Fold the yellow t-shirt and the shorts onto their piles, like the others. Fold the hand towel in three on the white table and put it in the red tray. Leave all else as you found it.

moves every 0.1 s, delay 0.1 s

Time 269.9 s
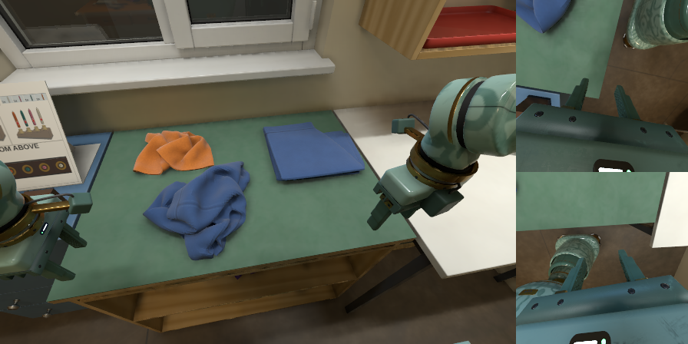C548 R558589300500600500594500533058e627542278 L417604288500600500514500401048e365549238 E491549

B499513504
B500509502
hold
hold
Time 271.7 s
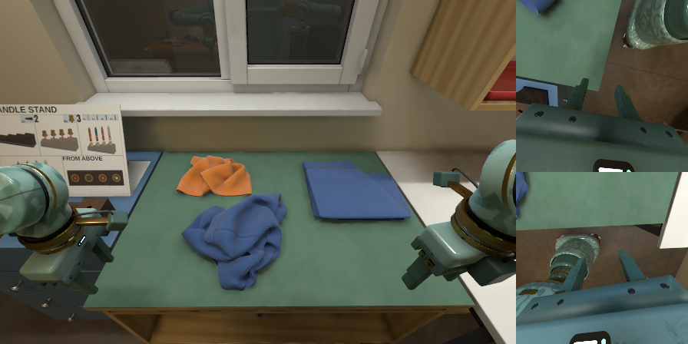C541 R568592289500600500598500519058e633545257 L426606298500600500499500400048e367552256 E500541

L513501512
L517502516
L521502519
L523502521501500500503
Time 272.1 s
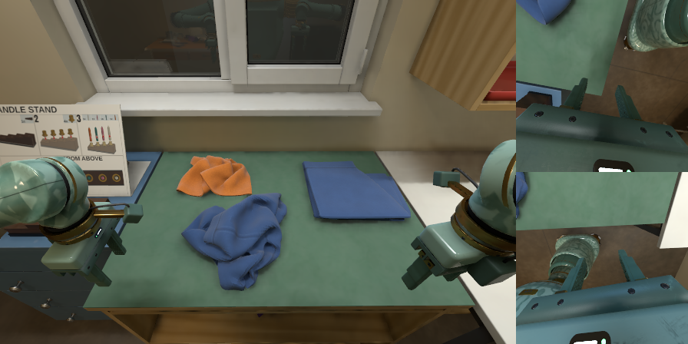C541 R568592289500600500598500519058e633545257 L432607304500600499499499400051e373555266 E500541

L524502522
L524503522
L525502523
L525502523500500499503
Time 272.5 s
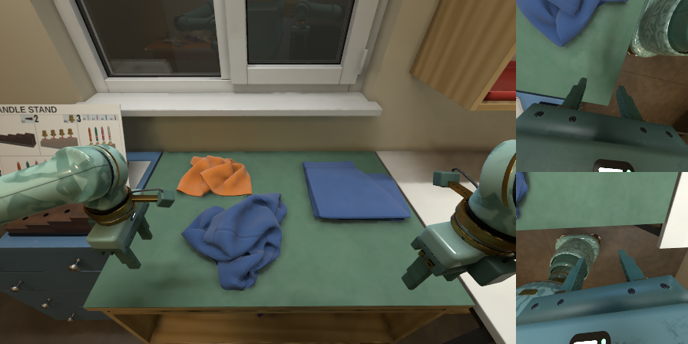C541 R568592289500600500598500519058e633545257 L441608312499600500499500400054e379558275 E500541

L525502522
L524502522
L524502523
L524502522501500500500
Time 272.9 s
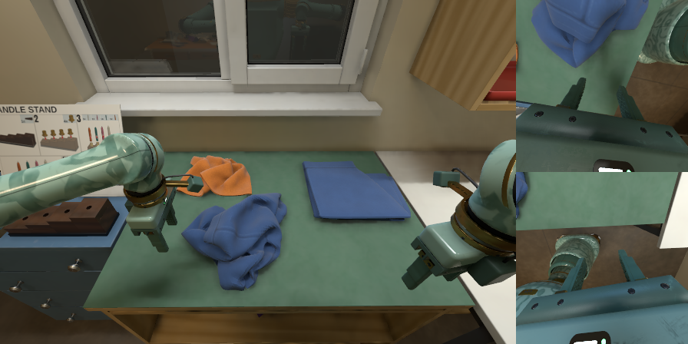C541 R568592289500600500598500519058e633545257 L452609322500600499499499400057e390560285 E500541

L522502520
L519502517501500500503
L514501513
L510500509
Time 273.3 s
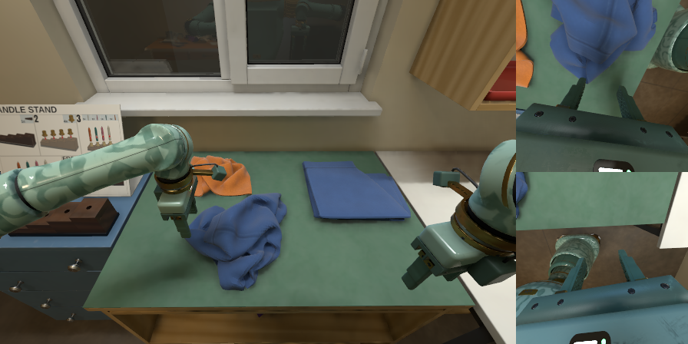C541 R568592289500600500598500519058e632545257 L461610331500600499499499400060e400561292 E500541

L505500504
L501500501
hold
hold
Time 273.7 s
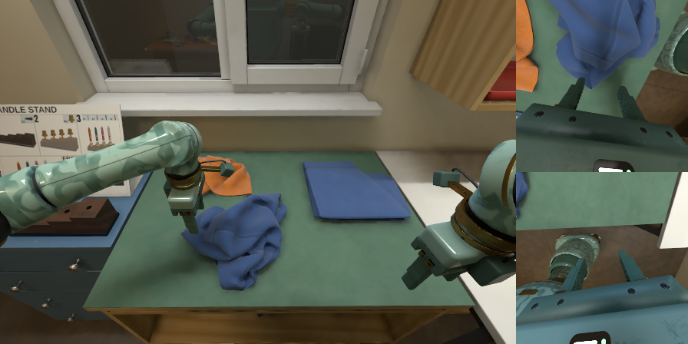C541 R568592289500600500598500519058e633545257 L464610333500600500499500400060e403561294 E500541

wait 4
L499499499
L498499499
hold
hold
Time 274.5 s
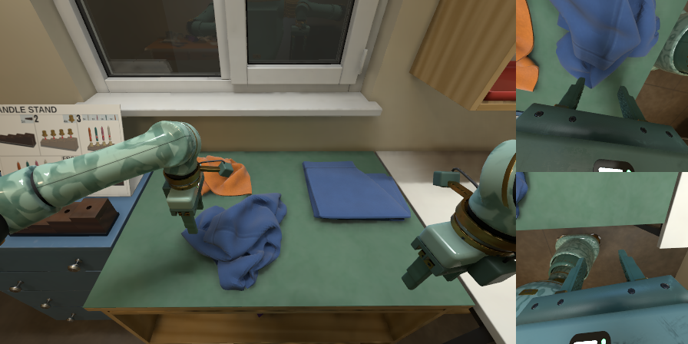C541 R568592289500600500598500519058e633545257 L464610333500600500499500400060e403561294 E500541

hold
L501502502500501498504
L501504504500502495515
L502507505499504492500
L503509507499505490514
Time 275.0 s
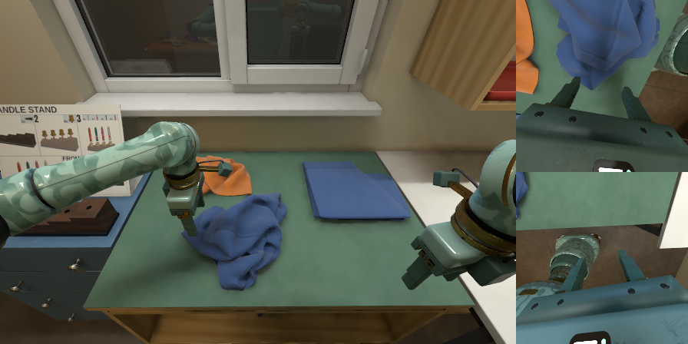C541 R568592289500600500598500519058e632545257 L464611334503600500498500400075e402562293 E500541

L505511508499506488500
L506513507499507486514
L506514505499508485500
L506515503499507486500
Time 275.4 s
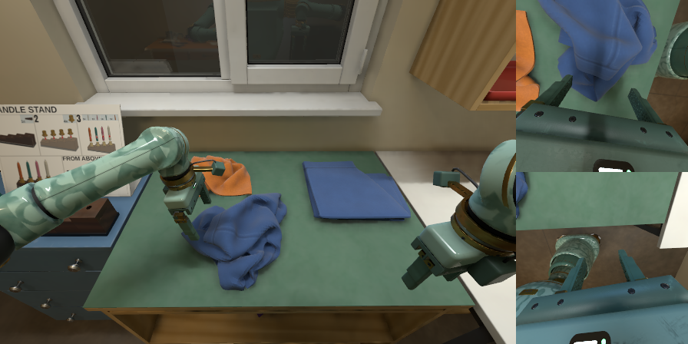C541 R568592289500600500598500519058e633545257 L466616337520598496489499401103e402569290 E500541

L506516501500505490500
L505517500500502495500
L505517499
L506517499
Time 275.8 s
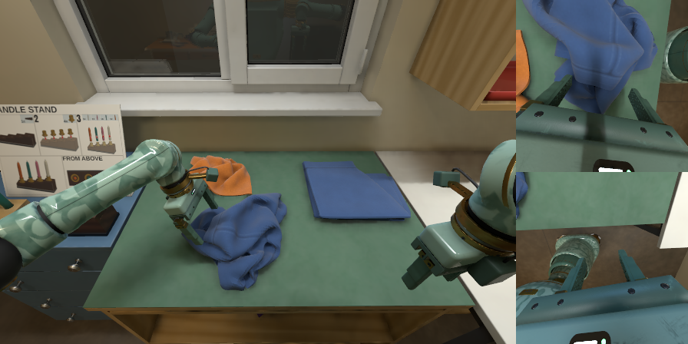C541 R568592289500600500598500519058e633545257 L469624338534594493481500402103e403577287 E500541

L506517498
L506515499
L504512499e506509497
L503508498e505508498
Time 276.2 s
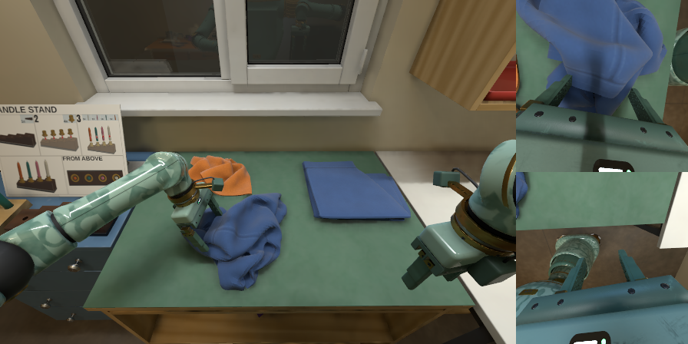C541 R568592289500600500598500519058e633545257 L471630338534594493481500402103e405580286 E500541

L502504499
hold
hold
hold
